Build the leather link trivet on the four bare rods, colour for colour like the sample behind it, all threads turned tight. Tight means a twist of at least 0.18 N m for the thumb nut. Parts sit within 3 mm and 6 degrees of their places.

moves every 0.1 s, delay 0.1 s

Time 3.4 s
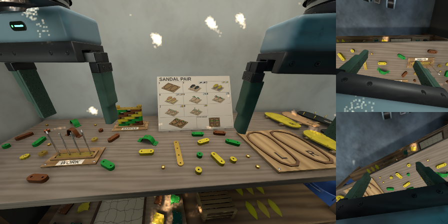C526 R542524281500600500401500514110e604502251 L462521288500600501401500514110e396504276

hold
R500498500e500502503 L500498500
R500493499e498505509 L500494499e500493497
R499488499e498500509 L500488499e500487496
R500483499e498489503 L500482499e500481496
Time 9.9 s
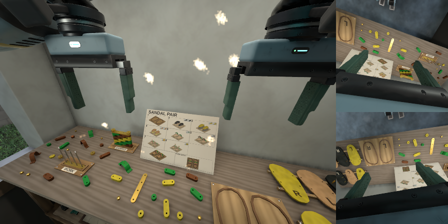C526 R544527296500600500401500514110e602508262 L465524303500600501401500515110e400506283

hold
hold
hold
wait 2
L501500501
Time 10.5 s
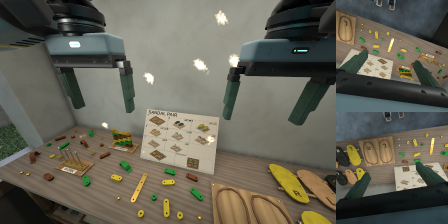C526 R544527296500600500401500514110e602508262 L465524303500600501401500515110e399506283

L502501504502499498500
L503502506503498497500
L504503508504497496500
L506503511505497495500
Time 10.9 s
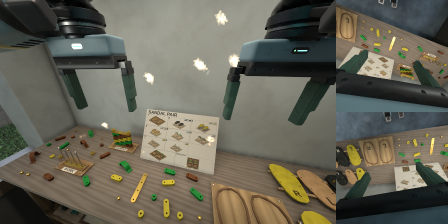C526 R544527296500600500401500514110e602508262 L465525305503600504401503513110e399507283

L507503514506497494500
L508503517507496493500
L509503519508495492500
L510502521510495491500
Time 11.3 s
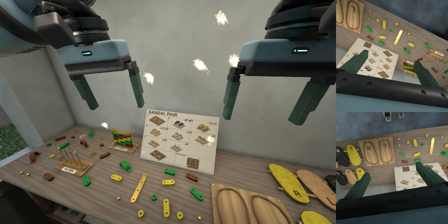C526 R544527296500600500401500514110e602508262 L469526312513598515401512507110e397509283

L511500524511495489500
L511498526512495488500
L511497528513496488500e491506498
L511494530514496487500
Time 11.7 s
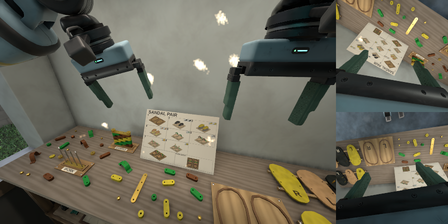C526 R544527296500600500401500514110e602508262 L474525324527590534404528504110e394512283

L510491531516496486500
L509488530517496486500
L509484530518498485500
L509480529520499485500
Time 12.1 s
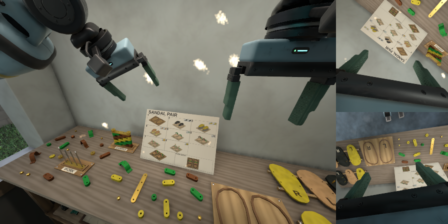C526 R544527296500600500401500514110e602508262 L478520337542572556412546508110e390517283

L508477527521500485500e489510497
L507473523522501486500e489509496
L506470520524503487500e489511497
L506468515525505488500e489513498
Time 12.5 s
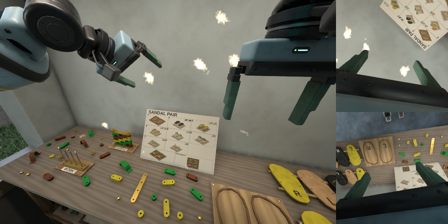C526 R544526296500600500401500514110e602508262 L481509347555539574423557527110e386521282

L506467509526506489500e489512497
L507468501528508491500e490512497
L508468494530510494500e491513498
L509470487530511496500e492512498
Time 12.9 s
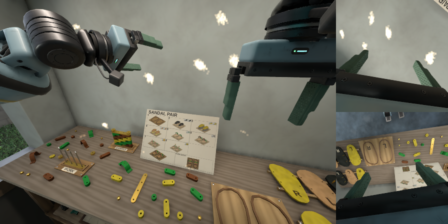C526 R544527296500600500401500514110e602508262 L484495349567500575434548558110e382526281

L509475480530512499500e494510498
L511482474530512502500e493511498
L512489469530513504500e494512499
L514497464530514506500e494512499
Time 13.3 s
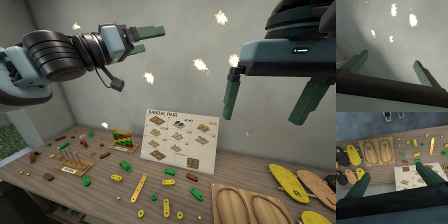C526 R544527296500600500401500514110e602508262 L488486338579473555447514584110e379531280

L514505461530514509500e495511499
L514513459530514511500
L512522460528515512500e497508499
L511531460527515515500e496507498
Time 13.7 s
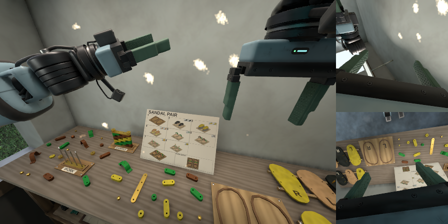C526 R544527296500600500401500514110e602508262 L495491321592470523467468589110e377535280

L509540462526514517500e495509498
L506546464526514518500e495509498
L502552468525514520500e496508499
L497556473524513521500e496506498
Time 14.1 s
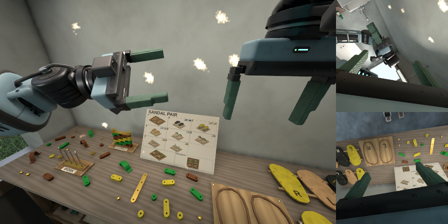C526 R544526296500600499401500514110e602508262 L497508307599489499494435576110e375537279

L493560479522511522500e495507498
Re499502502 L489563484520510523500e496508498
L484561490519509524500e497507497
L480560495519509525500e496505497
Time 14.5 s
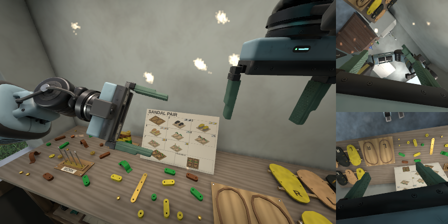C526 R544526296500600500401500514110e602508262 L493537298594530485534418546110e373542277

L476560500517508525500e497506498
L472555504516506524500e497506497
L469552507515504524500e498505497
L467546510514503524500e497504497
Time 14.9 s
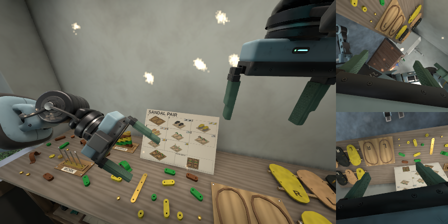C526 R544527296500600500401500514110e602508262 L481562299575565488566428523110e371545276

L466542512513503523500e498505498
L465536513512502522500e498506498
L465530514512501521500e499504498
L466526514510500520500e498503498
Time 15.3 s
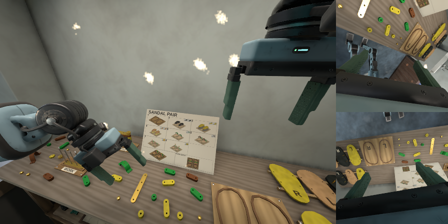C526 R544527296500600500401500514110e602508262 L466578305549587501587451510110e370547274

L467521514509499519500e498501498
L468517514509498518500e499503499
L470513513508498516500e498503498
L472511511507498514500e499503498
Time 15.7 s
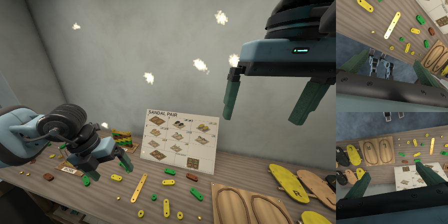C526 R544527296500600499401500514110e602508262 L452586311524596513596475507110e369548273

L474508510507498513500e499502498
L477506508505498512500e499502499
L480503508505498510500e501503500
L484503507504498509500e499502500
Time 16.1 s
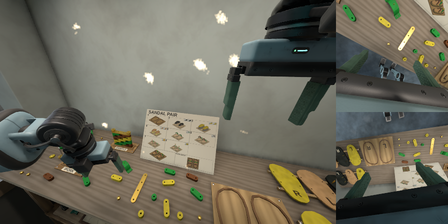C526 R544527296500600500401500514110e602508262 L442589315507597522599491509110e369549273

L487502504503499507500
L490500503503499505500
L492500503502499504500
L495501502
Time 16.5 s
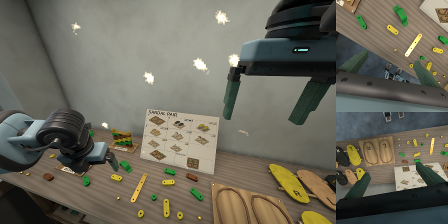C526 R544526296500600500401500514110e602508262 L437589316498597526599499511110e368549272

hold
hold
hold
L510502500501502500464
L521505500501504500500
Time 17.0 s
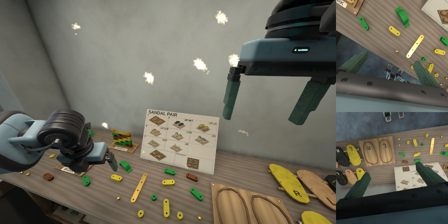C526 R544526296500600500401500514110e602508262 L437589316497597526599500511110e369549273

L532509500501507500500
L541512500501510500500
L550514499502513500500
L556515499503516500500
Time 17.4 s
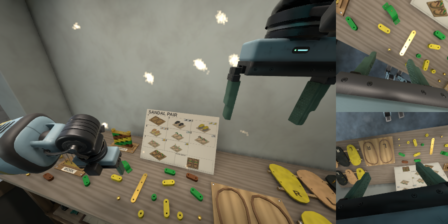C526 R544526296500600500401501514110e602508262 L452594316500596528600500498074e380552285

L558517499503518499500e541507530
L558516499503520499500e540507526
L558516499503521499500e543508524
L558517499503520498500e543510520
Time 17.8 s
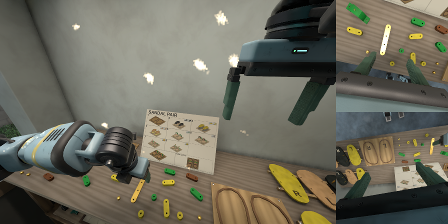C526 R544527296500600500401501514110e602509262 L478601316509595530596501471074e398556298

L558516500503519498500e543511517
L558515500503519498500e544510514
L558517499502518498500e544511511
L556516500502516497500e542510507
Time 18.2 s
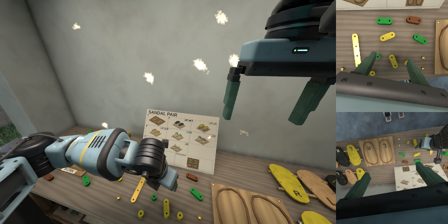C526 R544527296500600499401501514110e602508262 L503608316519593530583500445074e418560304

L549518501502513498500
L540520502502510498500
L531522503
L521522503
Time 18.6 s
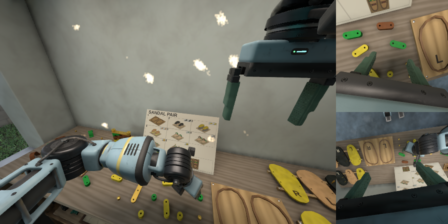C526 R544527296500600500401500514110e602508262 L522615317526592529573500432074e430564306

L512519503500500500500
L506514503
L502508502
hold
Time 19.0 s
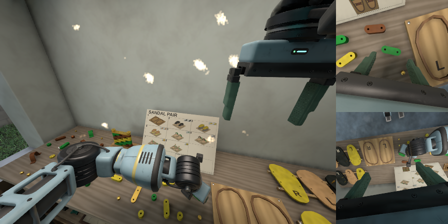C526 R544527296500600500401500514110e602508262 L528623318527592528572500431074e436569305

hold
hold
L502507504
L505514507
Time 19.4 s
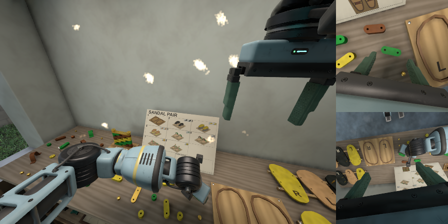C526 R544527296500600500401500514110e602508262 L529625319527592528572500431074e437570305

L506519508
L506519508
L505517505
L503511503
